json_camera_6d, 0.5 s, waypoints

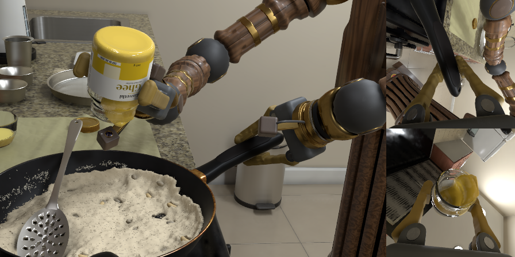R -93 -59 638, -19 -8 -98, 90 39 -21, 73. L 90 31 849, -63 29 72, -37 -93 5, 18. Camera 415, 7 -93 -36
{"right": {"position": [-0.093, -0.059, 0.638], "rotation": [-0.403, 0.915, -0.001, 0.895, 0.394, -0.207], "gripper": 0.073}, "left": {"position": [0.090, 0.031, 0.849], "rotation": [-0.684, 0.238, -0.689, -0.369, -0.928, 0.046], "gripper": 0.018}}

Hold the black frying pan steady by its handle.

{"right": {"position": [-0.092, -0.063, 0.637], "rotation": [-0.579, 0.816, 0.011, 0.790, 0.564, -0.241], "gripper": 0.064}, "left": {"position": [0.090, 0.032, 0.849], "rotation": [-0.686, 0.236, -0.689, -0.375, -0.925, 0.056], "gripper": 0.000}}
